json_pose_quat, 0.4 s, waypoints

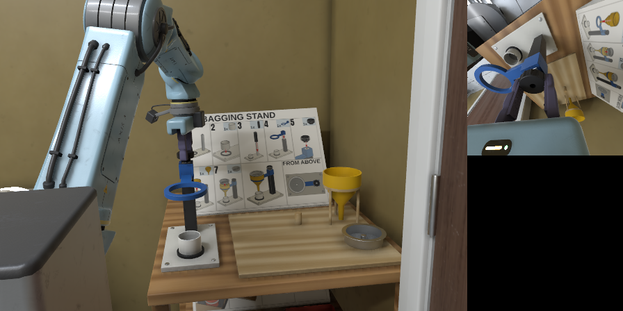R 556 -161 1061, -1 -1 -100, 97 -25 -1, 34. Base. Camera -346 -194 1258, 97 -8 -23, -9 -99 -5
{"arm": {"position": [0.556, -0.161, 1.061], "rotation": [0.001, 0.791, 0.611, -0.007], "gripper": 0.034}, "base": [0.000, 0.000, 0.000]}

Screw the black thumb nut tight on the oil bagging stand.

{"arm": {"position": [0.545, -0.172, 1.059], "rotation": [-0.005, 0.976, 0.219, -0.010], "gripper": 0.025}, "base": [0.000, -0.001, 0.000]}
